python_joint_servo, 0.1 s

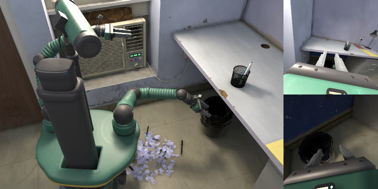R joints -2 112 -91 99 126 46 -12, 379 -731 344, 10 -75 -65, -99 -6 -9, 68. L joints 30 63 117 87 -44 36 -15, 475 -197 876, 17 -97 -18, -99 -17 0, 32. Torso joints 122. Camera -863 -374 1628, 73 6 -68, 7 -100 -1
right.servo_j([-0.036, 1.957, -1.589, 1.724, 2.200, 0.808, -0.211])
right.gripper.move(0.068)
left.servo_j([0.526, 1.094, 2.035, 1.526, -0.773, 0.629, -0.267])
left.gripper.move(0.032)
torso.move(0.122)

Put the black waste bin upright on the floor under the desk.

right.servo_j([-0.045, 1.950, -1.589, 1.733, 2.180, 0.813, -0.202])
left.servo_j([0.526, 1.093, 2.034, 1.526, -0.773, 0.629, -0.266])
